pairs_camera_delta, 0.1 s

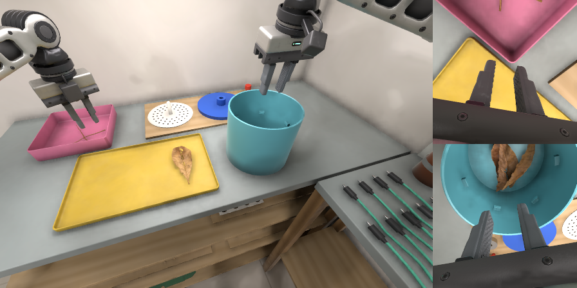R 129 -132 411, -5 60 80, -96 20 -21, 32. L -348 -63 478, -1 72 69, 69 -50 53, 25. Base. Head -10 43. Camera 1249, 0 -73 -69

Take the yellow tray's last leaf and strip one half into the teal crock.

R: position x=+0 y=-7 z=-6 rotation rx=+0.0 ry=+0.1 rz=+0.0 | L: position x=+55 y=+21 z=-17 rotation rx=+0.0 ry=+4.3 rz=+3.4 | base forward=+0 left=+0 turn_left=+0.0
